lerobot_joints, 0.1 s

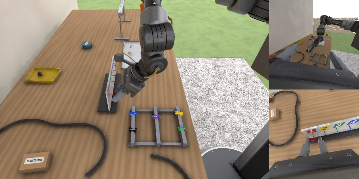R joints 106 33 -127 118 -69 -39 -165, 574 -312 74, 59 -22 -78, -35 -94 0, 27. L joints 54 40 -24 102 -63 33 -128, 528 138 314, -1 -100 -7, -98 2 -22, 110. Torso joints 693. Base. Camera 660 158 547, -23 -69 -69, -94 34 -2
{"right_j1.pos": 105.6, "right_j2.pos": 33.1, "right_j3.pos": -126.6, "right_j4.pos": 118.3, "right_j5.pos": -68.6, "right_j6.pos": -39.2, "right_j7.pos": -165.2, "right_grip.pos": 25, "left_j1.pos": 53.8, "left_j2.pos": 39.7, "left_j3.pos": -23.6, "left_j4.pos": 101.9, "left_j5.pos": -63.0, "left_j6.pos": 32.8, "left_j7.pos": -128.2, "left_grip.pos": 100, "t1.pos": 693.2, "forward.pos": 0.0, "left.pos": 0.0, "turn_left.pos": 0.0}

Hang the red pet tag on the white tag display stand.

{"right_j1.pos": 105.5, "right_j2.pos": 33.3, "right_j3.pos": -126.6, "right_j4.pos": 118.1, "right_j5.pos": -68.3, "right_j6.pos": -39.2, "right_j7.pos": -165.7, "right_grip.pos": 19, "left_j1.pos": 53.8, "left_j2.pos": 39.7, "left_j3.pos": -23.6, "left_j4.pos": 101.9, "left_j5.pos": -63.0, "left_j6.pos": 32.8, "left_j7.pos": -128.2, "left_grip.pos": 100, "t1.pos": 693.2, "forward.pos": 0.2, "left.pos": 0.0, "turn_left.pos": 0.0}
